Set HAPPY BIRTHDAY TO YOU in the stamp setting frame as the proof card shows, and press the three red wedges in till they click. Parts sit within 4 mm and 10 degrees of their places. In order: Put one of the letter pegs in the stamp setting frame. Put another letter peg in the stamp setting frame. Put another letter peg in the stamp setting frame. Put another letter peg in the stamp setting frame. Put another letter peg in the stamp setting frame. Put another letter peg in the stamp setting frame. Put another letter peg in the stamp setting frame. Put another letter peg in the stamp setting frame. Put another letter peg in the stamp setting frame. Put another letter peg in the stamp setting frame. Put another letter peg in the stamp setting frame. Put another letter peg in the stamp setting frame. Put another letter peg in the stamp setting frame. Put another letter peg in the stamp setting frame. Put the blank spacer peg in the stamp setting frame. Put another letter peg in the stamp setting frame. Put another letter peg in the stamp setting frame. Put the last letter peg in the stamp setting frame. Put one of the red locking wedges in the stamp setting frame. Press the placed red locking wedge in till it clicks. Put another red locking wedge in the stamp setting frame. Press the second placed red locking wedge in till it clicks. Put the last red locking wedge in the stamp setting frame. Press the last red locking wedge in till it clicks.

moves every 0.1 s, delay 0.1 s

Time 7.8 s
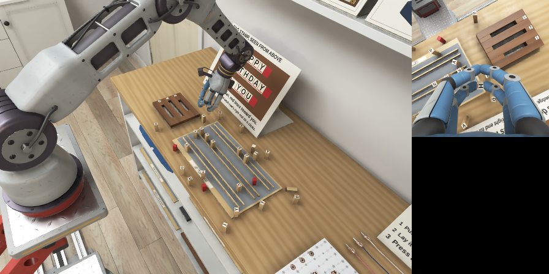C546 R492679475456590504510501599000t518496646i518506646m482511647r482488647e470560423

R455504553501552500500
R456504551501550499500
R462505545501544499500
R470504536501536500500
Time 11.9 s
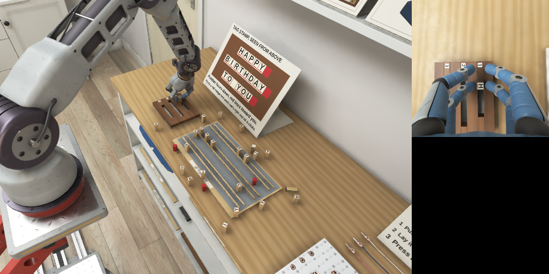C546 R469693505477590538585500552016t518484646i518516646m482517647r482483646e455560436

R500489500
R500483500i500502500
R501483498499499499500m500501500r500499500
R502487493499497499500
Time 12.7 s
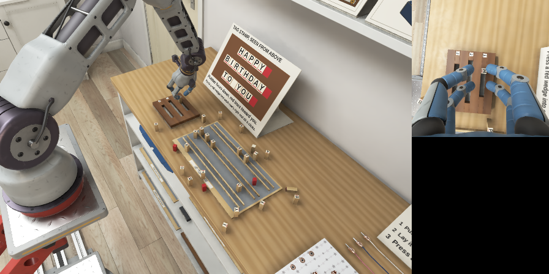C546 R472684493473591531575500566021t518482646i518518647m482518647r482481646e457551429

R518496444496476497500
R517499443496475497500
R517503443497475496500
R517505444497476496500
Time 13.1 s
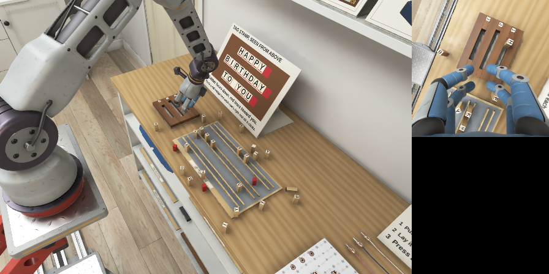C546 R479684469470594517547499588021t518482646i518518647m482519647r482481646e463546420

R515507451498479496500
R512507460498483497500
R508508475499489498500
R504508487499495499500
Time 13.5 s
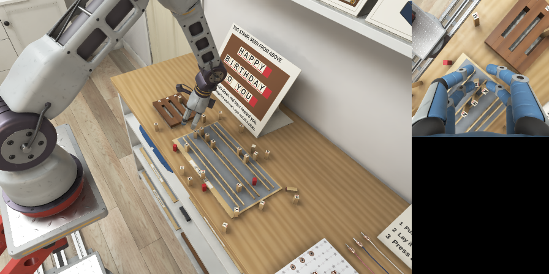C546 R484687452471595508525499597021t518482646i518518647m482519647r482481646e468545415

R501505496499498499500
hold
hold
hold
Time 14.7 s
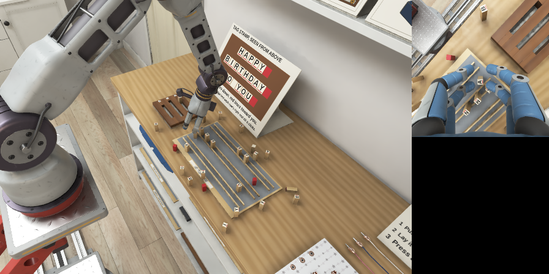C546 R484688451472596507523500597021t518482646i518518647m482519647r482481646e468547415

R498513500
R499513500t500501500i500498500m500498500r500501500
R500510500t500505500i500495500m500495500r500505500
Rm500495500
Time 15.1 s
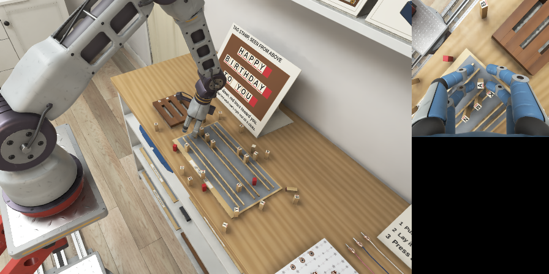C546 R484693451472596507524500597019t518482646i518518647m482518647r482482646e470550417

R500501500t500505500i500495500m500495500r500505500
R500499500t500505500i500495500m500495500r500505500
R500492500t500505500i500495500m500495500r500505500
R500483500t500505500i500495500m500500499r500500499
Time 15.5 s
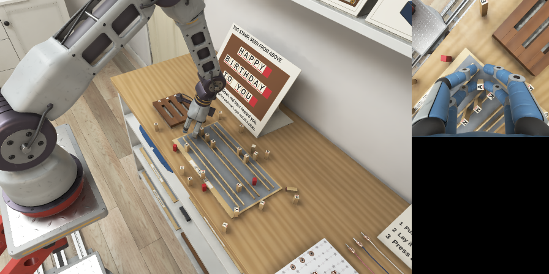C546 R484693451472596507524500597007t518489646i518512647m482513647r482487647e470549416

R500475501500498500500t500505500i500495500m500500499r500500499
R499472504500494500500t500505500i500495500
R496478510500484500500t500501499i500497498m500494498r500506498
R494487517500473500500t500505497i500491495m500487496r500512496
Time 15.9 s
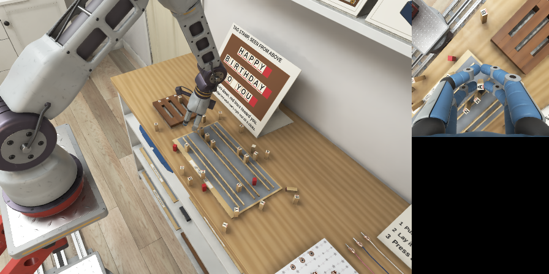C546 R483683452472596505518500598000t518494647i518508647m482514647r482486647e465543415

R492493524500461500500t500509494i500484491m500481492r500519492
R491494528500453500500t500512494i500483491m500479491r500521491
R490496531499450500500t500511494i500483491m500479490
R491497531499450500500
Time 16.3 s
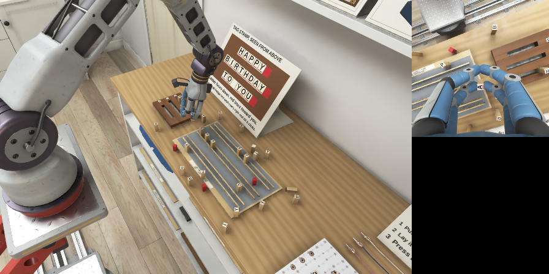C546 R480680462473596489461500592000t518495645i518506645m482512646r482488646e458547425

R492498532499451500500
R493499533500451500500
R493502534500450500500
R493503534500450500500
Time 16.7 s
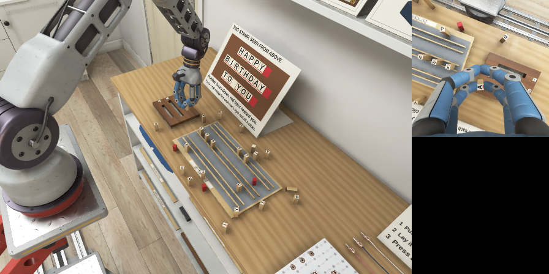C546 R477679475488596474410500543000t518495645i518506645m482511646r482488646e450553436

R493505535500450500500
R494505535500451500500
R495505531500457500500
R495505525500465500500
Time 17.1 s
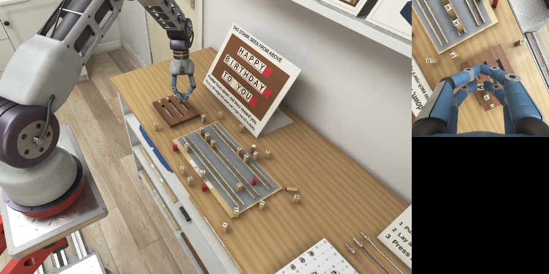C546 R475681489508596472403500474000t518495645i518506645m482511646r482488646e441559443

R497507516500478500500
R499509509501489500500
R500513503
R499516500
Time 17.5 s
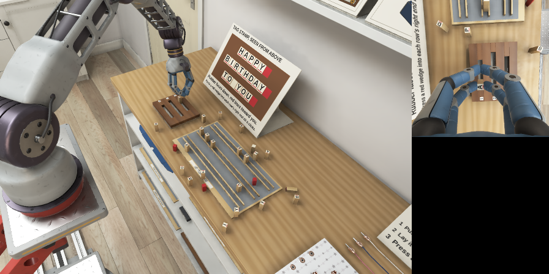C546 R474684495515596475415500448000t518495645i518506645m482511646r482488646e439562446

R500514500
R500509500
hold
hold
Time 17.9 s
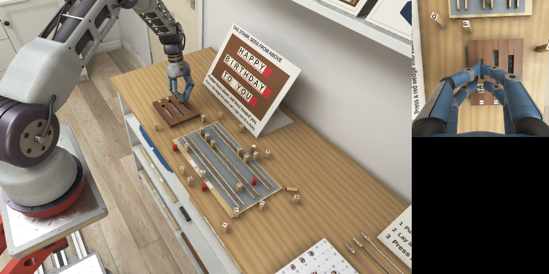C546 R474689495515596475414500448000t518495645i518506645m482511646r482488646e439565447

R500500500
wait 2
R499501500
R499502500
R499505499
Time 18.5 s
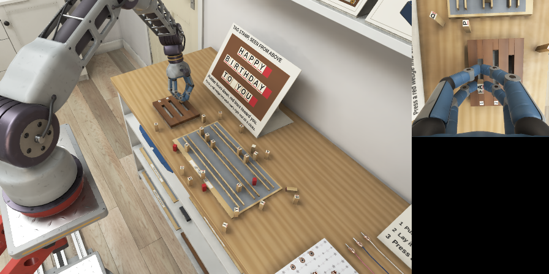C546 R474690495515596475414500448000t518495645i518506645m482511646r482488646e439565447

R500508500
R499509501
R499507502
R499505501
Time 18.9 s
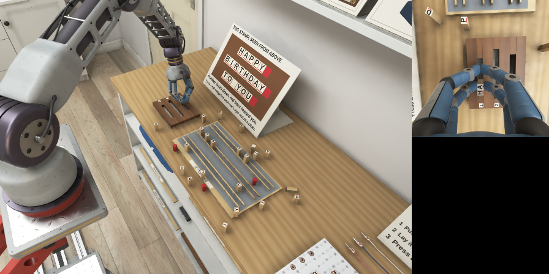C546 R474693495515596475414500448000t518495645i518506645m482511646r482488646e439568448

R500504500
R500502500
R500501500
hold
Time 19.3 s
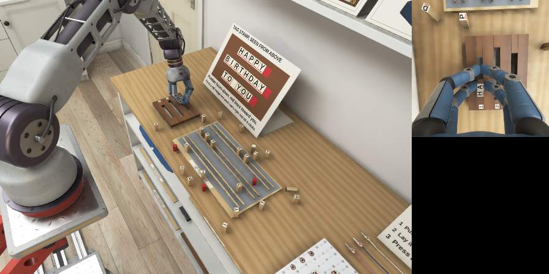C546 R474694495515596475414500448000t518495645i518506645m482511646r482488646e439569448

hold
Rt500508496i500486493m500482492r500518492
R500500500t500501498i500496497m500491496r500509496
Rt500492500i500507500m500501499r500499499
Rt500489501i500511501m500505500r500496500
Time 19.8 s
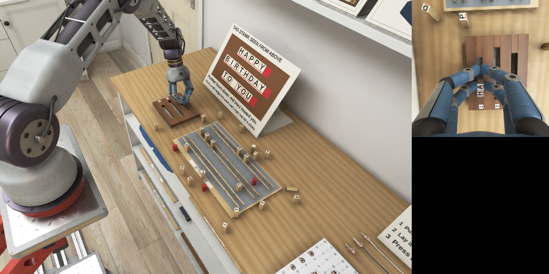C546 R474694495515596475414500448000t518492645i518506645m482512646r482487646e440568448

Ri500510502m500505500r500495500
Rm500505501r500496501
Rm500502501r500498501
R500499500
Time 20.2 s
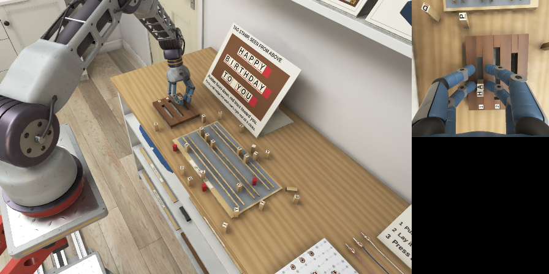C546 R474694495515596475414500448016t518483646i518516646m482518647r482483647e439569448

Rm500499500r500501500
R500498500
R500494500t500498500i500502500m500501499r500499499
R500486500
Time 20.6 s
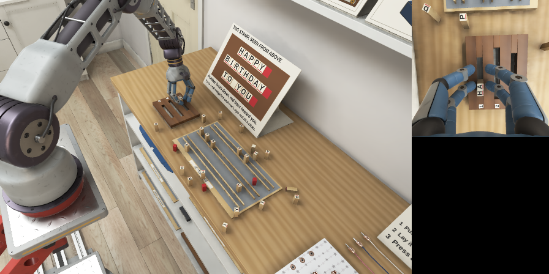C546 R474693495515596475414500448018t518483646i518516647m482517647r482483647e439568448

R501482499i500502500r500498500
R503484497499500500500m500501500
R510488491498500499500
R520491481496501498500
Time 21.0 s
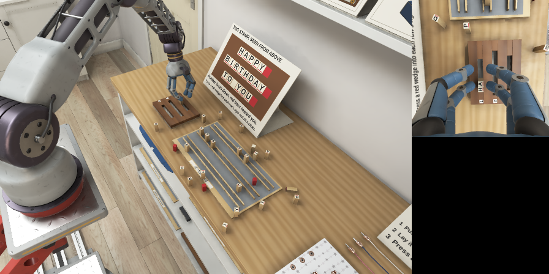C546 R475686494516595474414500448021t518481646i518518647m482518646r482481647e440563446

R531494470495501497500
R539497461494500496500
R540500460493500496500
R536503465494501496500
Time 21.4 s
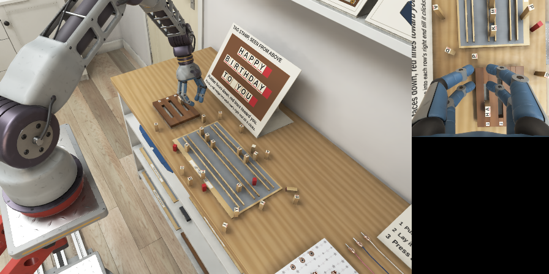C546 R490685479520592467414500449021t518481646i518518647m482518646r482481647e447560441

R526506474495500497500
R514508485497500498500
R506507494
hold
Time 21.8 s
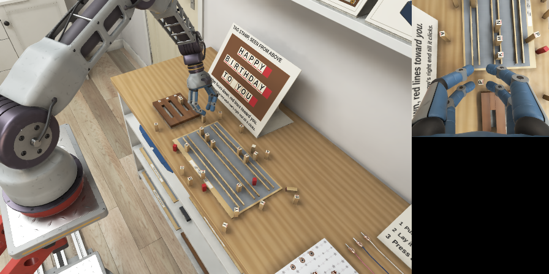C546 R497687471522590462414500449021t518481646i518518647m482518646r482481647e452562439

hold
hold
R498508501500499500500
R498516500
R498519500
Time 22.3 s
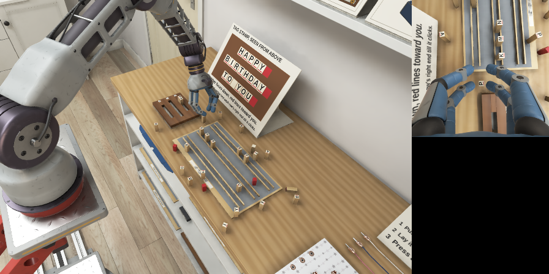C546 R497690471522590462414500449021t518481646i518518647m482518646r482481647e452565440

R499516500t500501500i500498500m500499500r500502500
R500510500t500504500i500495500m500496500r500505500
R500504500
R500501500t500504500i500495500m500496500r500505500
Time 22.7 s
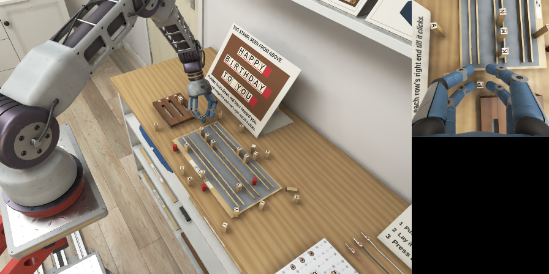C546 R497695471522590462414500449016t518484646i518516647m482516646r482484647e452568441

R500499500t500504500i500495500m500496500r500505500
R500492500t500504500i500495500m500496500r500505500
R500483500t500504500i500495500m500501500r500501500
R498475502t500504500i500495500m500501500r500500499
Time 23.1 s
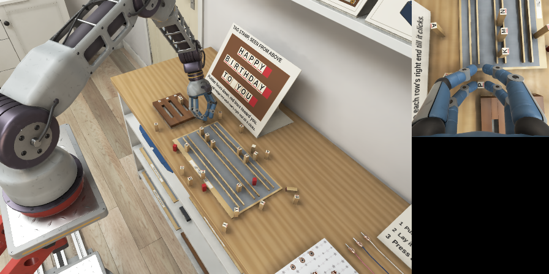C546 R497693471522590463414500449006t518488646i518510647m482514647r482487647e452565440

R495471505t500504500i500495500
R487473513t500504501i500496500m500499500
R478479522t500504500
R468488532t500502498i500494497m500494498r500505498
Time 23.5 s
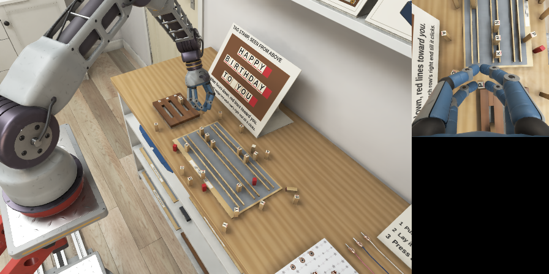C546 R493682475522590463414500449000t518492647i518506647m482515647r482487646e447559440

R463496537t500506496i500487494m500487495r500512496
R465503535t500511493i500481489m500481491r500519491
R471506528500499500500t500512494i500481489m500481491r500519491
R482508517t500512494r500519491
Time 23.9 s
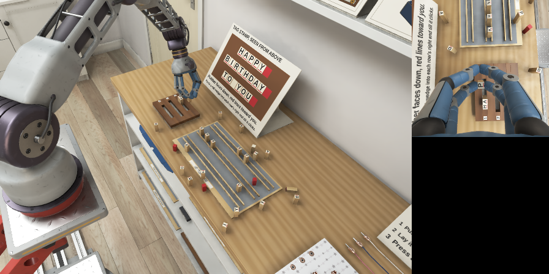C546 R479681489523590462414500448000t518493646i518504646m482513646r482489646e438564447

R491509509i500482490
R498514503
R499516501
R500514499
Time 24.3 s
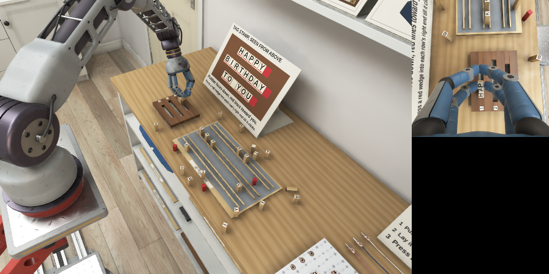C546 R476685493523590463415500448000t518493646i518504646m482513646r482489646e437569449

R500508500
R500504500
hold
hold
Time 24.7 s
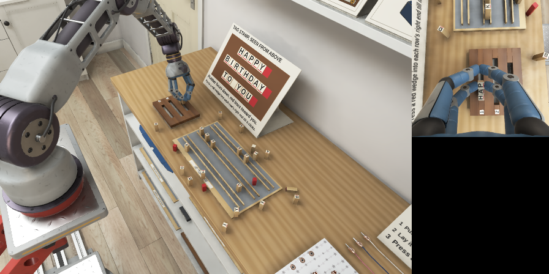C546 R476689493523590463415500448000t518493646i518504646m482513646r482489646e437570449

hold
R500501501499501501500
R499503502498502503500
R500506502498502502500
R500507501
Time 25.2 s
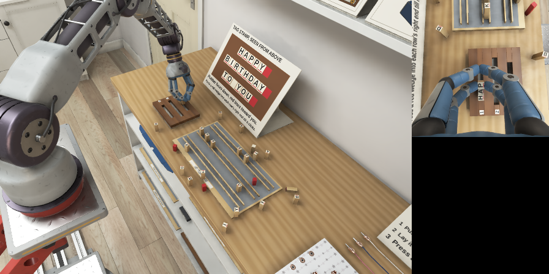C546 R475690493520590461414497449000t518493646i518504646m482513646r482489646e438573450

R499508501
R499508501
R499506502
R499504501
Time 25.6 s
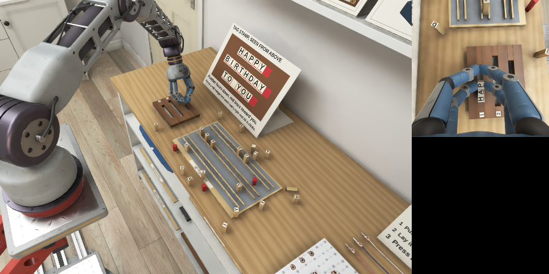C546 R475693493520590460414497450000t518493646i518504646m482513646r482489646e438576451

hold
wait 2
Rt500510495i500485492m500483493r500516493
Rt500502498i500496496m500491496r500508496
Rt500493500i500508500m500501500r500498500
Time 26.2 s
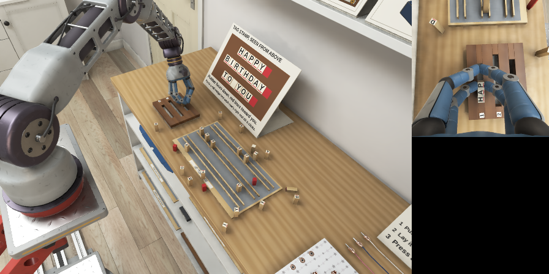C546 R475693494520590460414497450000t518493646i518504646m482513646r482489646e438576451

Rt500491501i500512501m500504501r500495501
Rm500504501r500495501
Ri500507501m500504501r500496501
Rm500502500r500498500
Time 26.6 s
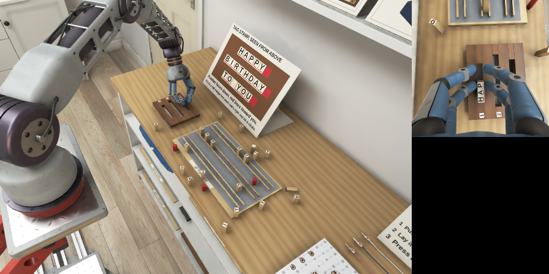C546 R475693494520590460414497450015t518484646i518515647m482516647r482484647e438576451

Rt500499500
Rm500499500
R501499500
hold
R500498500
R499493500t500498500i500502500m500502500r500499500
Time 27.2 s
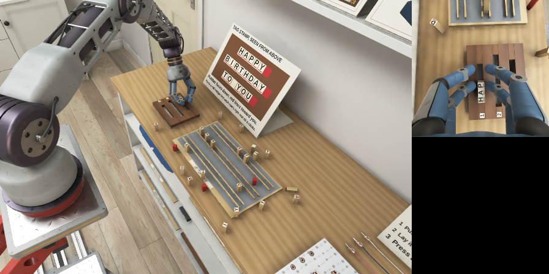C546 R475693494520590460414497450017t518483646i518516647m482516647r482483646e438576451

R500486500
R500482499i500502500
R501484496r500499500
R502488486500498500500
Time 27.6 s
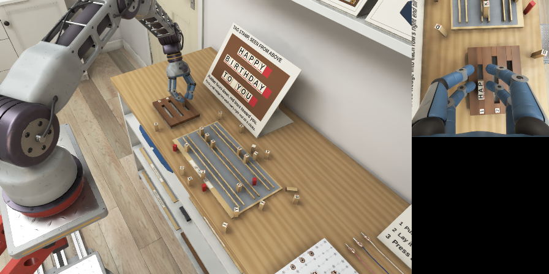C546 R475688493520590461414497450020t518482647i518518647m482518647r482482647e437571449

R504492471500495500500
R505493455500493500500
R507493442500491500500
R508494435501490499500
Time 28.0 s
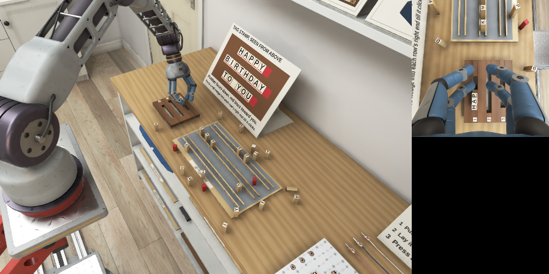C546 R477684479523590462418498443021t518482646i518518647m482518647r482481647e439556443

R508497432501489499500
R508501432500490500500
R508504432500490500500
R507506438500490500500
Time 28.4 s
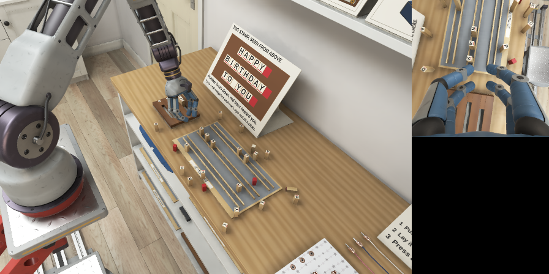C546 R480684451529590468427499432021t518482646i518518647m482518647r482481647e443543432

R505506447500492500500
R504506462500494500500
R502507478
R500506492
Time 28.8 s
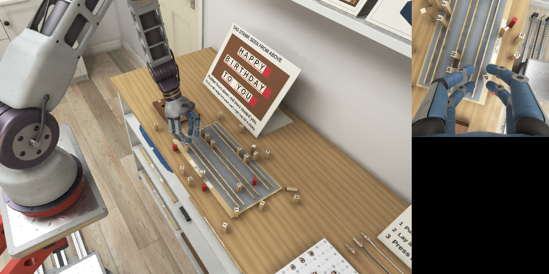C546 R483686432533590472435500424021t518482646i518518647m482518647r482481647e448540427

R500504498
hold
hold
hold
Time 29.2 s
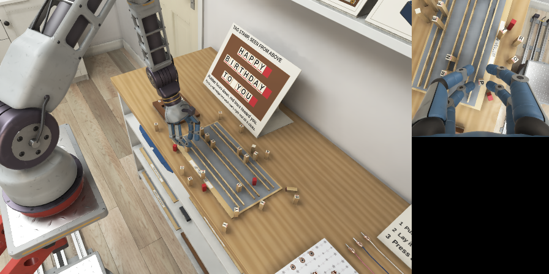C546 R483688431533590472435500424021t518482646i518518647m482518647r482481647e449541427

R500504498500499500500
R500509497
R501513498
R501513500t500501500i500498500m500498500r500502500
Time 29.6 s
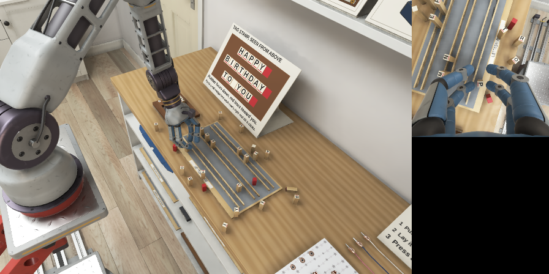C546 R483691430533590472436500423021t518482646i518518647m482518647r482481647e450543428

R500509500t500505500i500495500m500494500r500505500
R499504500
Rt500505500i500495500m500494500r500505500
R500499500t500505500i500495500m500494500r500505500
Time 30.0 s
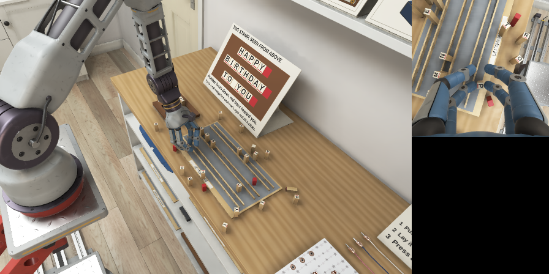C546 R483693430533590472436500423011t518487646i518514647m482513647r482486647e451545429

R500492500t500505500i500495500m500499499r500501500
R500484500t500505500i500495500m500499499
R500475501500502500500t500505500i500495500r500500499
R500472503500506500500t500505500i500495500
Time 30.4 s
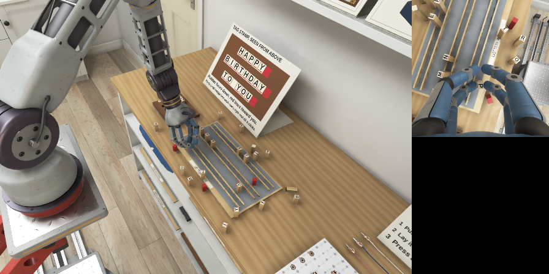C546 R483687430533590472435500424000t518493647i518508647m482513647r482486647e449540427

R499478509500516499500t500502499i500496498m500494498r500507498
R498488516500527499500t500506496i500489494m500487495r500514495
R496495522500539500500t500510493i500483490m500481491r500520491
R495496526500547500500t500511493i500483490m500479490r500521490
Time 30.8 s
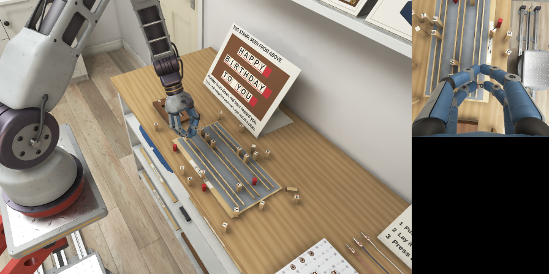C546 R481681435522590462412501452000t518494645i518506646m482512647r482488646e447539426

R494497529500550501500t500511494r500520491
R494497530500551501500
R494497531500551500500i500484492
R494498531500551500500
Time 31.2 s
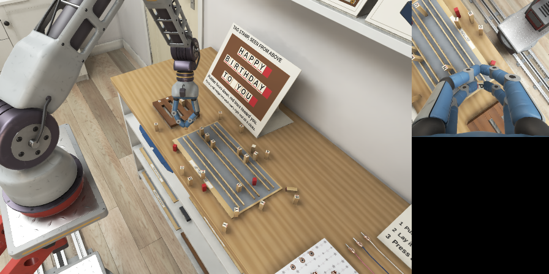C546 R478679448491590457402501522000t518494645i518505645m482511646r482488646e453547429

R494499531500551500500
R495500532500551500500
R495501532500551500500
R496501532501551500500
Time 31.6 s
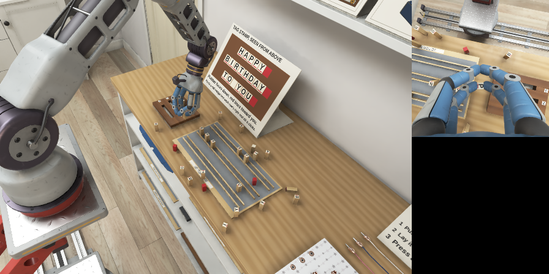C546 R475679462465590474442501581000t518495645i518505645m482511646r482488646e459552428

R497502533501551500500
R498503533501551500500
R498504533500551500500
R498504533500552500500
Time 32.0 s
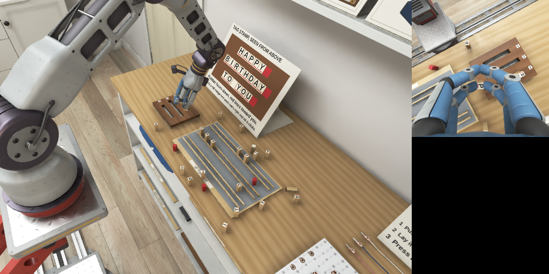C546 R473679477456590504510501599000t518495645i518505645m482511646r482488646e461553427

R499504533501552499500
R499505531501550499500
R500504527500544499500
R501504522500536500500
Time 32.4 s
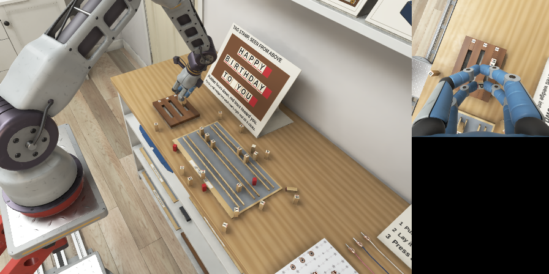C546 R473681492469590531572501570000t518495645i518505645m482511646r482488646e458550427

R500506513500523500500
R500509506500512499500
R499514502
R500516500
